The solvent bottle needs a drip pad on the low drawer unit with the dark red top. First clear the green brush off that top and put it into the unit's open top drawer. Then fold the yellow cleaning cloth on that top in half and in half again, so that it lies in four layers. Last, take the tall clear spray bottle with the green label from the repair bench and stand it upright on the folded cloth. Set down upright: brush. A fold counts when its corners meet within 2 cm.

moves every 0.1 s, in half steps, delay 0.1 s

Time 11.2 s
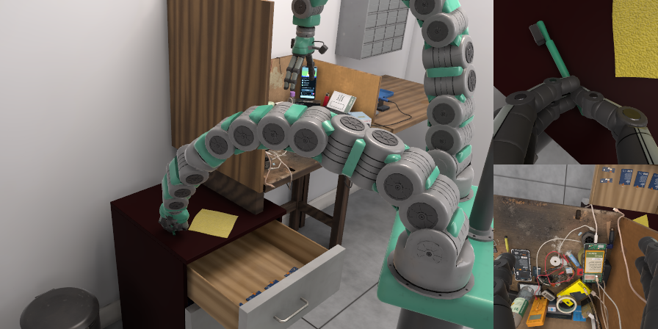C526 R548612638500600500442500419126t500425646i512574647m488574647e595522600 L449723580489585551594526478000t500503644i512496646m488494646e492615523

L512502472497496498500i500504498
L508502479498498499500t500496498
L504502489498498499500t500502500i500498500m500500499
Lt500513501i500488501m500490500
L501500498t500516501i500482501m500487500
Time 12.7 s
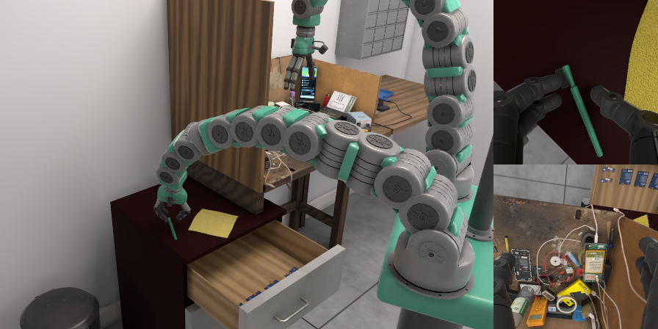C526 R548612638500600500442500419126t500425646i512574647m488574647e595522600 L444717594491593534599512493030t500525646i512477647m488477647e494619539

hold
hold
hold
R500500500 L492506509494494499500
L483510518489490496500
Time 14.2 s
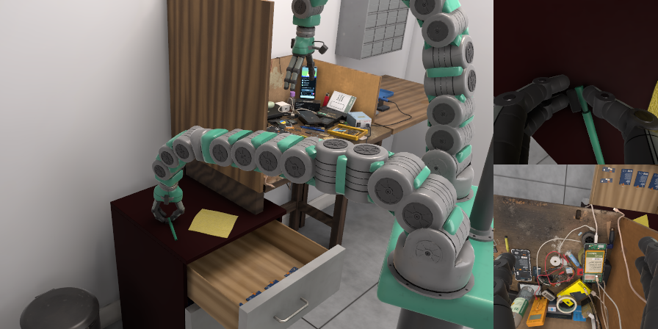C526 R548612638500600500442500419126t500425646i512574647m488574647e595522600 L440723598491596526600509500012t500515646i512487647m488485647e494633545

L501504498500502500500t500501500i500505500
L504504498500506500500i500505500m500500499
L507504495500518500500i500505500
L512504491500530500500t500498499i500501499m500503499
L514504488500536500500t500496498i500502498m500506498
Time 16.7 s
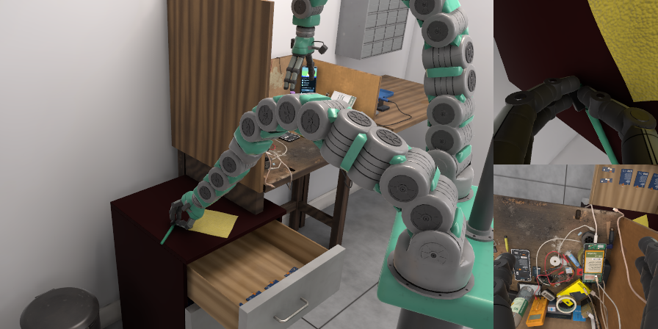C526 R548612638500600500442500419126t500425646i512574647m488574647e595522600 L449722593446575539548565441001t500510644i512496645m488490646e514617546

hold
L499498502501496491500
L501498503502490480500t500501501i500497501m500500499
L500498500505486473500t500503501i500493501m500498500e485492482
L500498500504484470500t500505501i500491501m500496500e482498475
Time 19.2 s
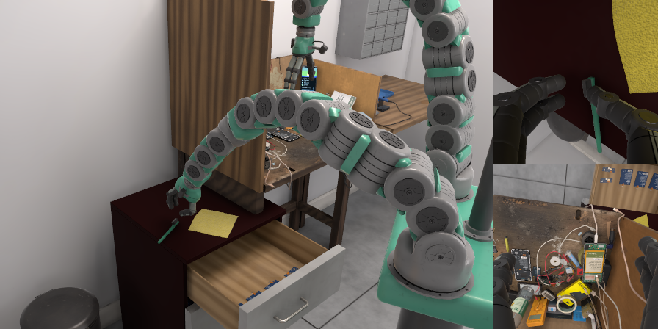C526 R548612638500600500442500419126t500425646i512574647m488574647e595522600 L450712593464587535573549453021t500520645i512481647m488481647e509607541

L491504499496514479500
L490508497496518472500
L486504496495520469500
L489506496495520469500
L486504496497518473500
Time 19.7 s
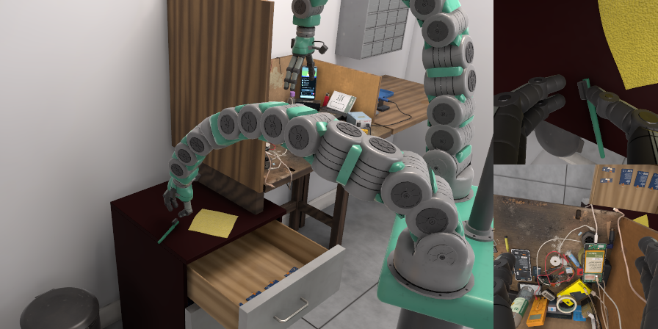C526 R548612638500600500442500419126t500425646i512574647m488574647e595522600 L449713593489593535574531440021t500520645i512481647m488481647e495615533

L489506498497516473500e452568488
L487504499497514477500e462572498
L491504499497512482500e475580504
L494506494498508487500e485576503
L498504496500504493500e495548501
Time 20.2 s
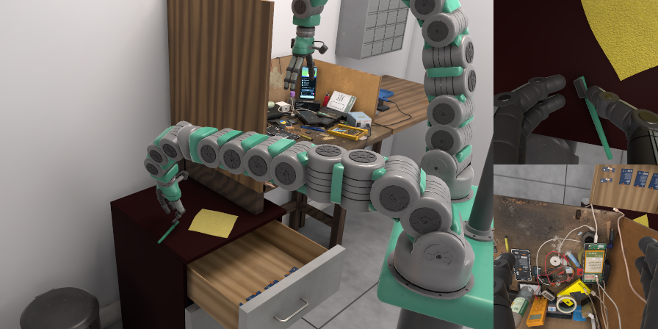C526 R548612638500600500442500419126t500425646i512574647m488574647e595522600 L447714592512594532570515431021t500520645i512481647m488481647e486633532

hold
hold
hold
hold
L502502501
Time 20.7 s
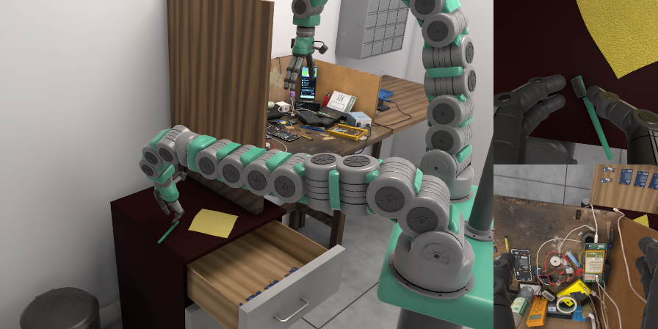C526 R548612638500600500442500419126t500425646i512574647m488574647e595522600 L447715592514594531570513430021t500520645i512481647m488481647e486635532

L502510504
L503518506e505512512
L505524507e508514518
L505526507e507520516
L503524506e507524511
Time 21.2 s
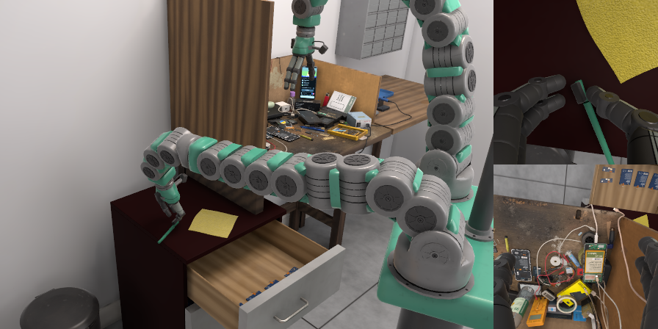C526 R548612638500600500442500419126t500425646i512574647m488574647e595522600 L447718593514594531570513430021t500520645i512481647m488481647e487637534

L503522506t500497500i500503500m500503500e506520510
L503514506t500495500i500505500m500505500e505512507
Li500505500e502506504
Lt500495500i500505500m500505500
Lt500495500i500505500m500505500
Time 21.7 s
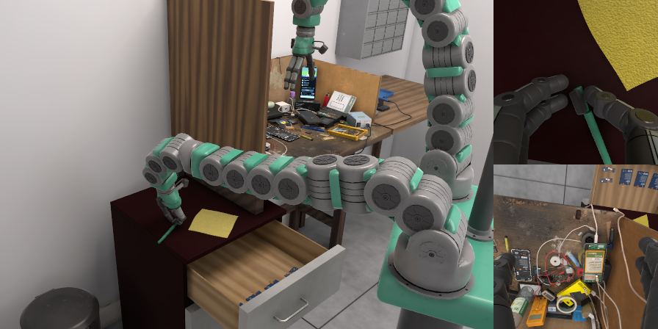C526 R548612638500600500442500419126t500425646i512574647m488574647e595522600 L448723594514594531570513430013t500516645i512486647m488485647e488642536

Lt500495500i500505500m500505500
Lt500495500i500506500m500505500
Lt500499500i500506500m500501500
Lt500501500i500506500
L500496500t500496498i500502498m500504498
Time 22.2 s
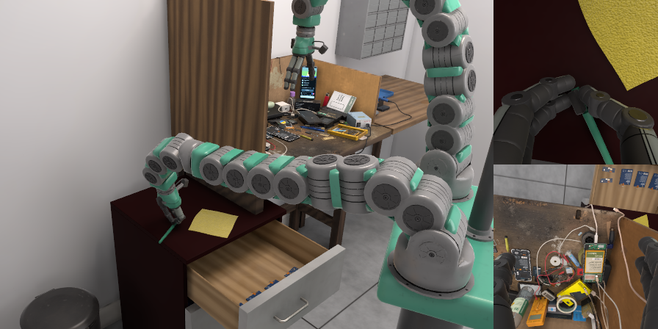C526 R548612638500600500442500419126t500425646i512574647m488574647e595522600 L448722594514594531570513430003t500512646i512493647m488489647e488642536

L500490500t500492497i500502498m500507498
L500478500t500490496i500503497m500508497
L500468500
L500468500m500509496
L501476498
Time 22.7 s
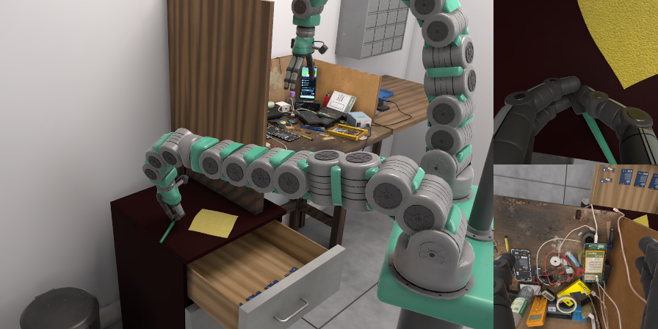C526 R548612638500600500442500419126t500425646i512574647m488574647e595522600 L448718594514594532570513430000t500509645i512497644m488489647e488636536

L500486500
hold
hold
hold
L515498495497502501500
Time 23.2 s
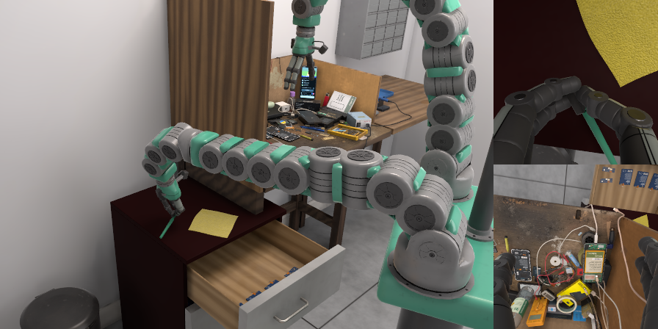C526 R548612638500600500442500419126t500425646i512574647m488574647e595522600 L448715594514594532570513430000t500509645i512497644m488489647e487633536

L529496487496504502500
L537492480496506502500
L547496474495506504500
L555500470494506503500
L559498470493508505500
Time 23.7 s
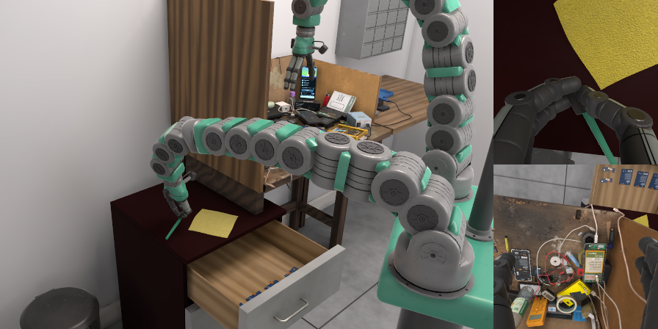C526 R548612638500600500442500419126t500425646i512574647m488574647e595522600 L457714590513595528567513427000t500509645i512497644m488489647e492615536

L567498465493510505500
L580502459491510504500
L589502455493510505500
L596504452494512503500
L595508449495512504500
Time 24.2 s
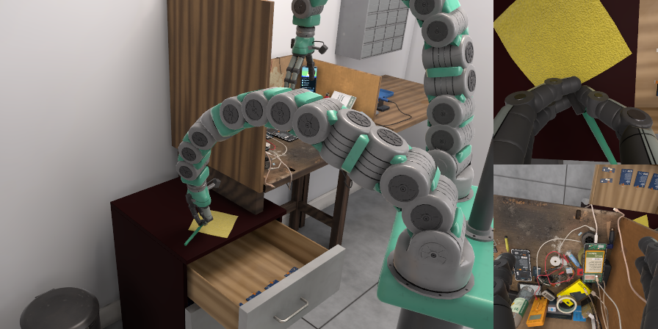C526 R548612638500600500442500419126t500425646i512574647m488574647e595522600 L477715579510597522560512421000t500509645i512497644m488489647e506599538

L596518452498510503500
L593534457501512503500
L585548462502512501500
L578564469502514501500
L571576477500518500500
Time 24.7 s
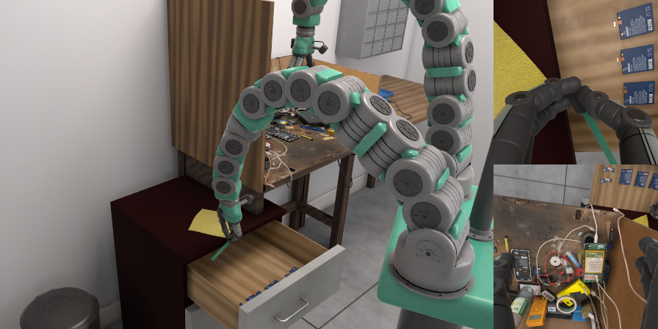C526 R548612638500600500442500419126t500425646i512574647m488574647e595522600 L501723567509597521551514415000t500509645i512497644m488489647e513598535

L564588486498524496500
L547592500495528493500
L533600510494530490500
L522602518495528488500
L511594516496522491500
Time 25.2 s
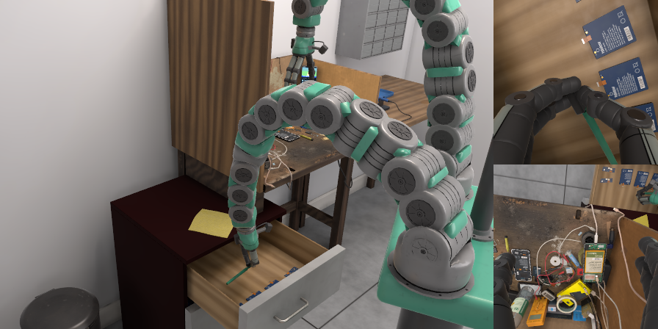C526 R548612638500600500442500419126t500425646i512574647m488574647e595522600 L514745565518597516533509406000t500509645i512497644m488489647e512616541

L506576510497512494500
L500552504499504497500
L499528502t500494498
L500512500t500497499m500504499
Lt500500499i500499500m500500501
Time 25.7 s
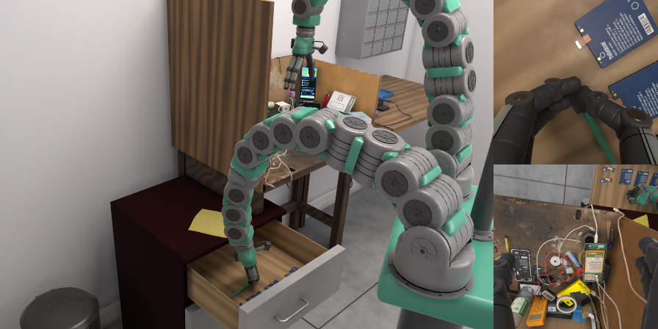C526 R548612638500600500442500419126t500425646i512574647m488574647e595522600 L515762567525596511523505403000t500509645i512497644m488489647e510634546

Lt500501500m500499500
Lt500502500i500498500m500499499
Lt500502500i500497500m500498499
Lt500504500i500496500m500497499
Lm500496500
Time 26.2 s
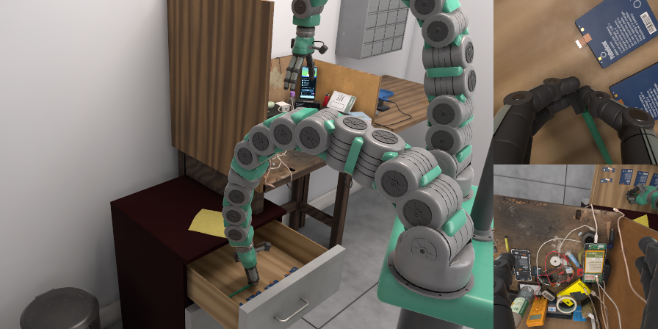C526 R548612638500600500442500419126t500425646i512574647m488574647e595522600 L515763567525596512523506403003t500512645i512495644m488487647e511635546

Li500495501m500498500
Li500494502m500500501
Lt500501500i500494502m500501500
L500498500t500505501i500492502m500498500
L500496500t500502500i500497501m500500499
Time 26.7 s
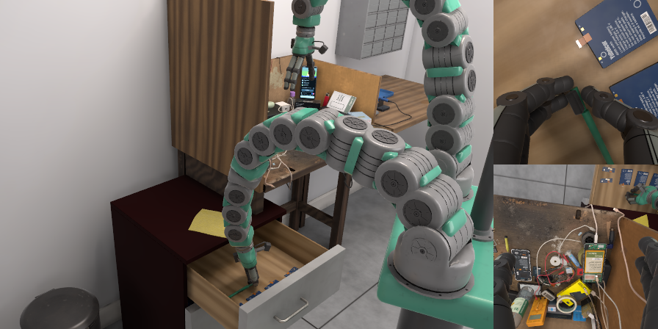C526 R548612638500600500442500419126t500425646i512574647m488574647e595522600 L515762567525596512523506403011t500515645i512488646m488485647e511635546

L497484498t500504501i500495501m500497500
L491470495t500502500
L490464494i500497500
L493468496i500498500
L497478498t500501500m500499500
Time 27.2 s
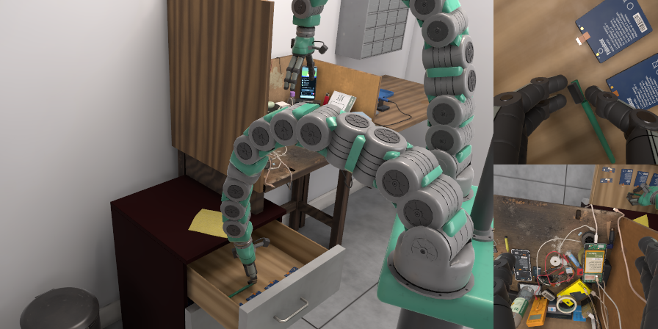C526 R548612638500600500442500419126t500425646i512574647m488574647e595522600 L514756567524596512523506403019t500519646i512483647m488482647e510628544

hold
L498498499
hold
hold
L505492496498500499500t500506500i500494500m500494500
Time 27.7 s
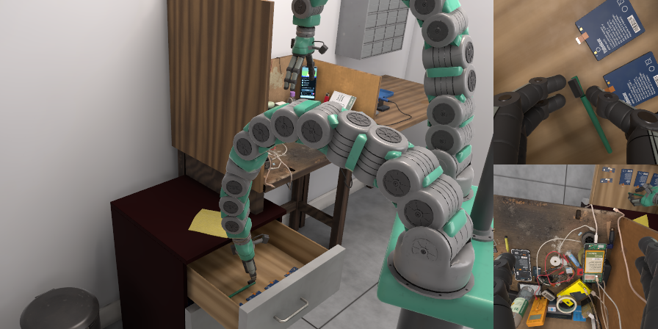C526 R548612638500600500442500419126t500425646i512574647m488574647e595522600 L513754566525596512523506403021t500520646i512482647m488482647e510627544

L509480489496498500500t500511500i500488500m500489500
L522462478489492498500t500512500i500488500m500488500
L540446468483484497500
L549438464479480497500e545436517
L548438466477476496500e553438524
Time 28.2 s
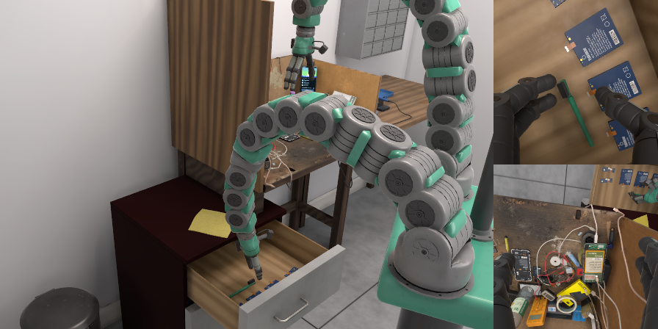C526 R548612638500600500442500419126t500425646i512574647m488574647e595522600 L519745561525597505531497405044t500532646i512470647m488470647e516615545

L536442477476472498500e549446524
L520442493478470499500
L497442512482470499500
L477444528486468501500
L458446545492466502500
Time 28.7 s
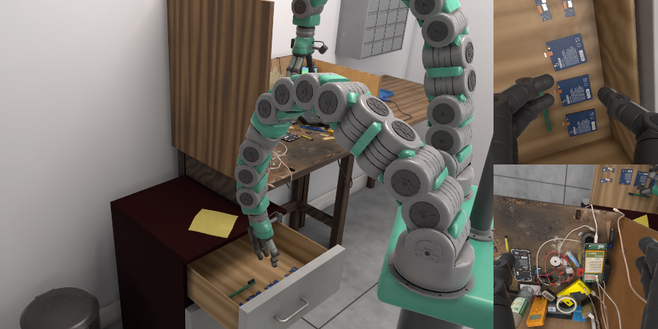C526 R548612638500600500442500419126t500425646i512574647m488574647e595522600 L524730558526596494554481418046t500532646i512469647m488469647e525602550

L443448557494466503500
L441456558496468502500
L445464554495470504500
L450476545496468507500
L455486541495468509500
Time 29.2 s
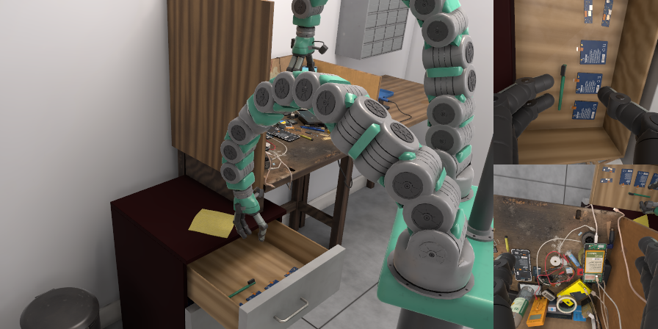C526 R548612638500600500442500419126t500425646i512574647m488574647e595522600 L510718572523597496576479438046t500532646i512469647m488469647e521598551

L452490542496468511500
L450492545496468514500
L449494544496468514500
L448498546498468515500
L457506537499474513500
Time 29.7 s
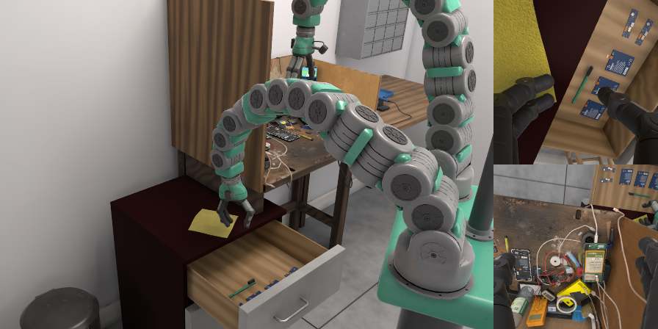C526 R548612638500600500442500419126t500425646i512574647m488574647e595522600 L497716584514599497592486464046t500532646i512469647m488469647e518602553

L469510528499482509500
L485508514501490505500
L493502508
hold
L500500500500500500500
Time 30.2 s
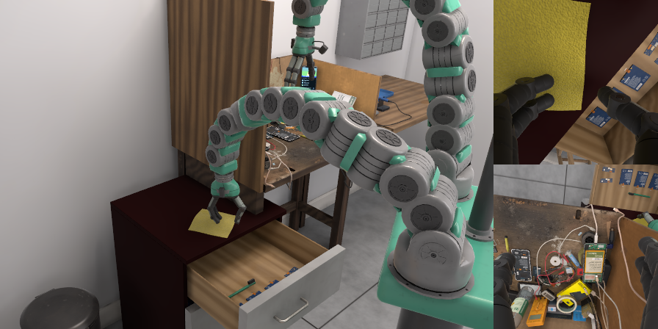C526 R548612638500600500442500419126t500425646i512574647m488574647e595522600 L491717589509600498596491475046t500532646i512469647m488469647e516605554

L500500500
L500504500
L502512501
L502520501500498500500
L503526499
L500526496
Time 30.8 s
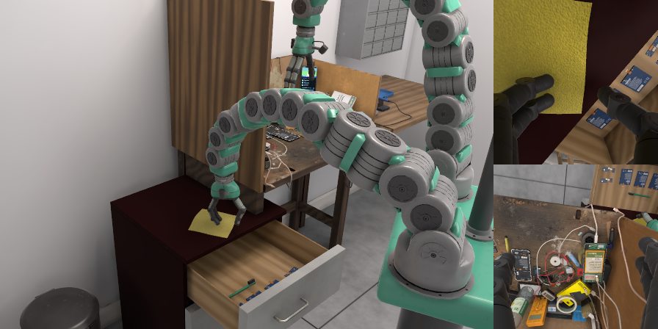C526 R548612638500600500442500419126t500425646i512574647m488574647e595522600 L492720589509600498597491476046t500532646i512469647m488469647e516608555

L498518492500502500500
L487510479500510500500
L476504463500520500500
L468502449500526500500
L461502440500530500500
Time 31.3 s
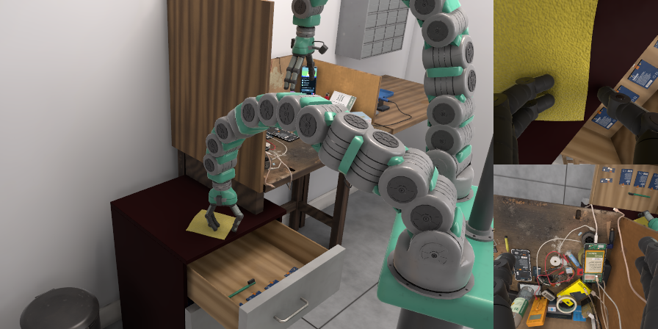C526 R548612638500600500442500419126t500425646i512574647m488574647e595522600 L489723585508600498595492469046t500532646i512469647m488470647e514609552

L458502438500532500500
L456502437498532499500
L457502440498532499500
L455502439498534499500i500499500
L455502439500532500500m500499500
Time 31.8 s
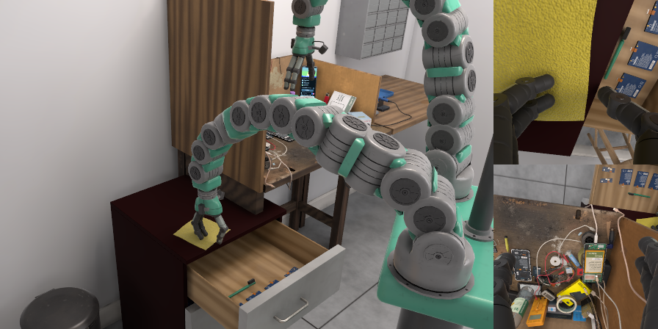C526 R548612638500600500442500419126t500425646i512574647m488574647e595522600 L477723568507600495580492441046t500532646i512469647m488470646e505609540

L454502443500530500500
L465502454497526501500
L475502467497518501500
L487502483500510500500
Lm500499501
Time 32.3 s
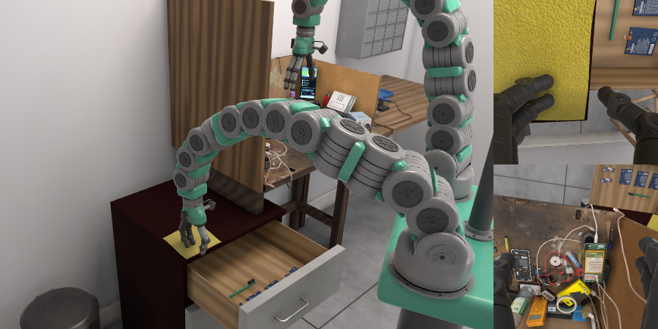C526 R548612638500600500442500419126t500425646i512574647m488574647e595522600 L467723556505600494565492425046t500532646i512469646m488469646e500609533

hold
hold
L502502492498498499500
L503502483498496499500
L504502474500494500500m500499500
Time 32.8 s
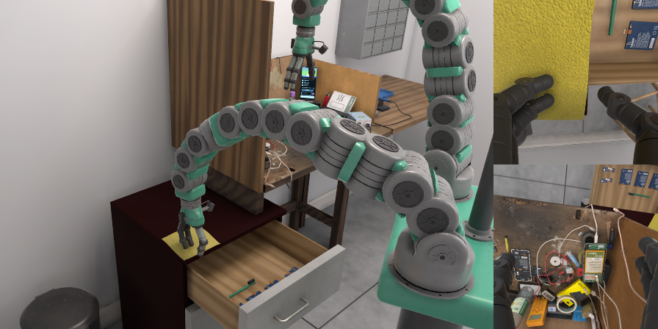C526 R548612638500600500442500419126t500425646i512574647m488574647e595522600 L467723554506600494565492424046t500532646i512469646m488469647e500609533

L505502468500492500500
L505496473500492500500
L505492484502494504500t500499500
L509496493512498512500i500501500m500501500
L510504499521500519500m500502500
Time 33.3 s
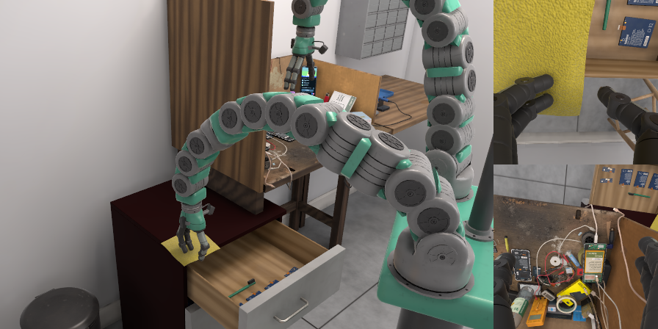C526 R548612638500600500442500419126t500425646i512574647m488574647e595522600 L469722549502600498569497428046t500532646i512469647m488468647e502603530

L509506501525500524500
L508506502526500527500
L509506501522498522500e512488479
L507504500516498516500
L503504499512500514500
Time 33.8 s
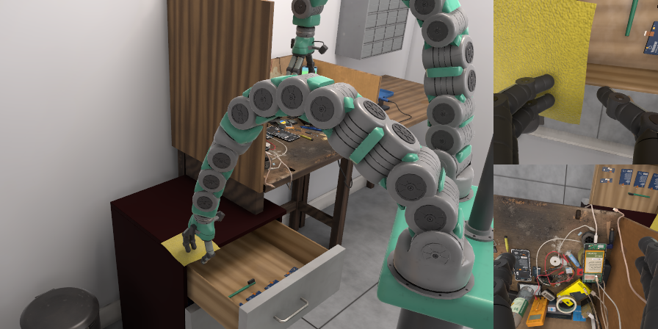C526 R548612638500600500442500419126t500425646i512574647m488574647e595522600 L470724549483597518567525430045t500532646i512469647m488470647e506599524

R500500500 L505506503512500512500
L507506500512500512500
L504506500511500513500
L506508501511500513500
L509508501512500512500
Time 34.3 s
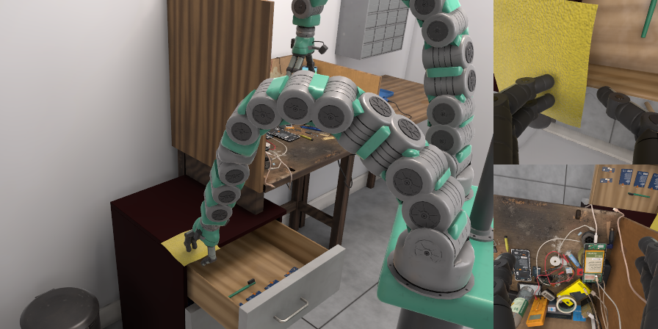C526 R548612638500600500442500419126t500425646i512574647m488574647e595522600 L471725549474592528564538433045t500532646i512469647m488470647e504601514

L507508500514500513500e505536431
L507510500516500516500e511546423
L506510501519500518500e516558417
L505508507521500519500e520562422
L499508513519500518500e521562440
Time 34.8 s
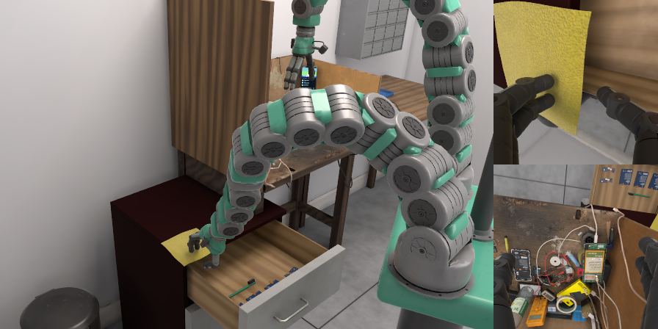C526 R548612638500600500442500419126t500425646i512574647m488574647e595522600 L473727550462583540558555440045t500532646i512470647m488470647e506612495

L490506517518500517500t500498500i500501500m500501500e519554464
L485504517512500512500t500495499i500503500m500504500e513534486
L487500514506500506500t500496500i500504500e503514502
L494498506t500497500i500502500m500502500e495496509
L500496500498500499500t500499500m500501500
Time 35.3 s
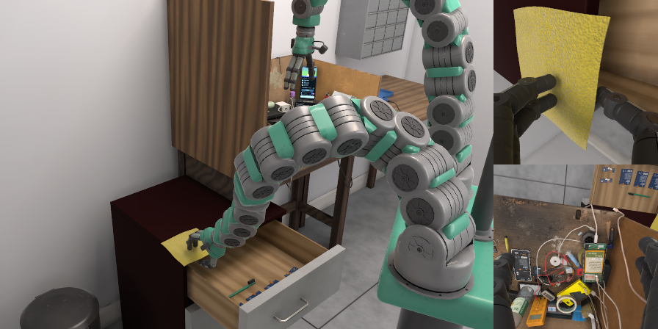C526 R548612638500600500442500419126t500425646i512574647m488574647e595522600 L470728554454574549551567447038t500528645i512472646m488473647e510622488

L504494498497500498500i500501500
L504494498497500498500t500496499i500503499m500503499e490480513
L502496497498500496500t500499500i500501500m500501500e488480516
L502496497498502496500t500495500i500504500m500505500e489482515
L501496498497500498500e494484510
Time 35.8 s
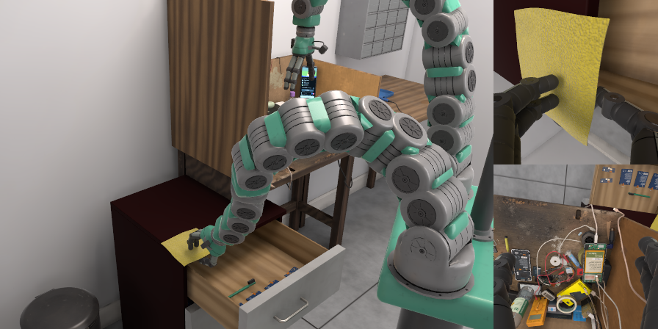C526 R548612638500600500442500419126t500425646i512574647m488574647e595522600 L471727554456576547553565445033t500525645i512474646m488475646e507617492

L502496497497500498500t500492500i500508500m500508500e498486508
L501496498496500495500t500496500i500510500m500505500e498486508
L502496497t500496500i500511500m500508500
L501496498497500498500t500496500i500505500m500505500
L501498498497500498500t500496500i500505500m500505500
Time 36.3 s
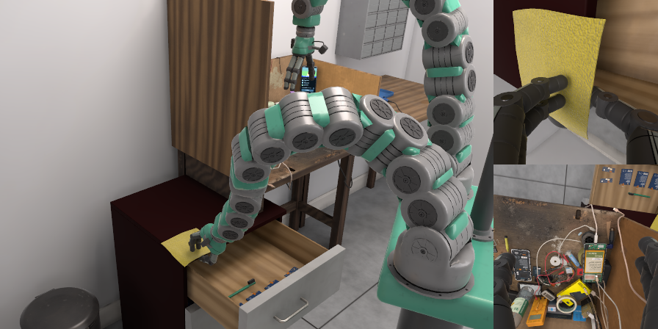C526 R548612638500600500442500419126t500425646i512574647m488574647e595522600 L472726553457578545554562443017t500518645i512485646m488483647e506615493

L501498498496500495500t500496500i500505500m500505500
L501496498496500495500t500496500m500505500
L500494500496500495500t500496500i500505500m500505500
L497490501492500493500t500496500i500505500m500505500
L491476507486500487500t500496500i500505500m500505500
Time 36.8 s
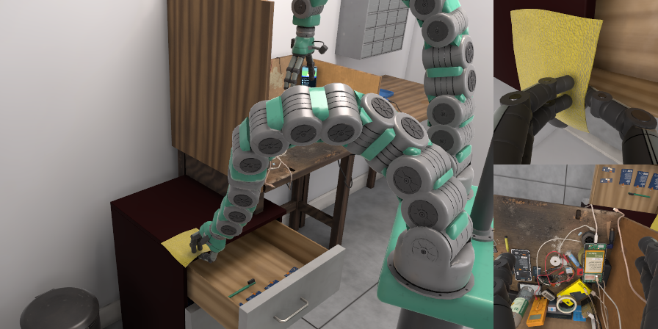C526 R548612638500600500442500419126t500425646i512574647m488574647e595522600 L472724552461582541557557440003t500512645i512492647m488490647e505609498

L486464512482500483500t500496500i500505500m500505500
L485464517482500483500t500496500i500505500m500505500
L488472516485500486500t500496500i500505500m500505500
L493484512t500495500m500506500
hold
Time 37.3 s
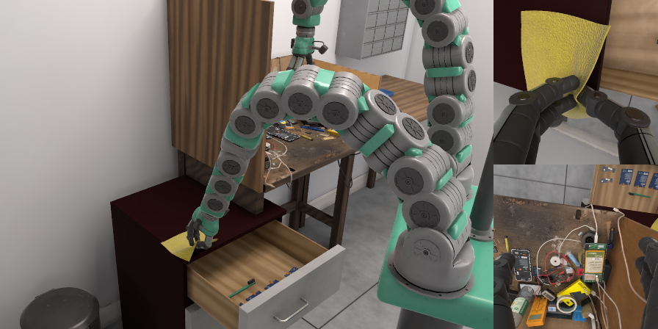C526 R548612638500600500442500419126t500425646i512574647m488574647e595522600 L469717556471591530563542434000t500509646i512496648m488496648e506596516

Lt500498499m500503499
Lt500493497i500507497m500506497
Lt500490495i500509496m500508496
Lt500490496
hold
hold
